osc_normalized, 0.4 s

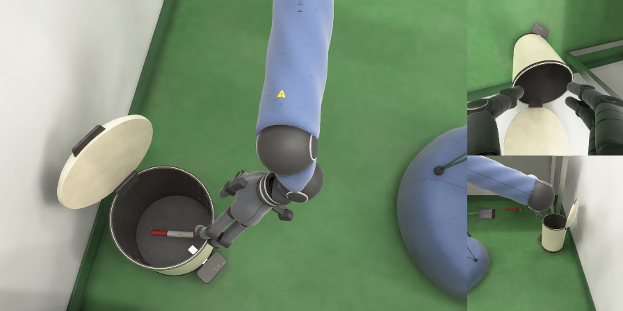R 736 -387 461, 48 -23 -85, 77 56 29, 80, tips 0 -52 176, 15 51 178, -15 51 178. Camera 817 -241 1411, -18 -23 -96, -84 54 3

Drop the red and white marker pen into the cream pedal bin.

[-0.184, 0.128, 0.109, -0.015, -0.053, -0.004, -0.05, 0.000, 0.000, 0.000, 0.000, 0.000, 0.000, 0.000, 0.000, 0.000]
